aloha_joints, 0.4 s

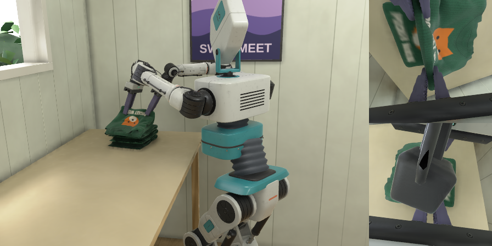R joints 105 10 -92 86 -93 67 -128, 539 95 960, 37 33 -87, 47 -87 -13, 11. L joints 110 6 -112 47 97 -89 -116, 654 158 958, 23 26 -94, -47 87 13, 14. Torso joints 269. Base. Camera -963 1209 1379, 72 -65 -25, -68 -73 -2
[1.919, 0.106, -1.957, 0.818, 1.701, -1.545, -2.021, 0.11, 1.831, 0.180, -1.611, 1.498, -1.620, 1.164, -2.228, 0.09, 0.269, 0.000, 0.000, 0.000]

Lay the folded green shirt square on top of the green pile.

[1.883, 0.076, -1.951, 0.770, 1.691, -1.521, -2.025, 0.06, 1.812, 0.197, -1.634, 1.509, -1.649, 1.149, -2.236, 0.05, 0.269, 0.000, 0.000, 0.000]
